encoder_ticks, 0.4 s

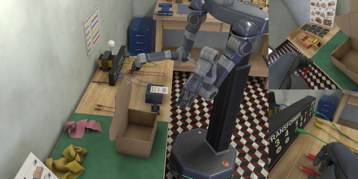R joints 53 17 -46 75 -32 -82 123, 442 -469 18, 36 -21 -91, -49 -87 0, 9, tips 17 30 107, 18 64 108, 7 43 74, -10 40 66, -22 39 60. L joints -1 34 20 123 -15 -116 13, 448 302 305, 13 -17 -98, -78 -63 0, 96, tips 15 12 123, 21 -106 124, 4 -106 125, -13 -107 122, -28 -104 102. Torso joints 667. Base. Camera 1038 1193 1089, -29 -77 -57, -93 36 -1
2653,2237,1530,2907,1689,1117,3447,9,17,30,107,18,64,108,7,43,74,-10,40,66,-22,39,60,2033,2436,2270,3450,1881,734,2197,96,15,12,123,21,-106,124,4,-106,125,-13,-107,122,-28,-104,102,667,0,0,2048

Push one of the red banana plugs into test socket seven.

2653,2239,1531,2898,1690,1125,3449,9,17,30,106,17,65,108,7,44,73,-10,40,66,-21,39,59,2033,2437,2270,3450,1880,734,2197,96,15,12,123,21,-106,124,4,-106,125,-13,-107,122,-28,-104,102,667,0,0,2048
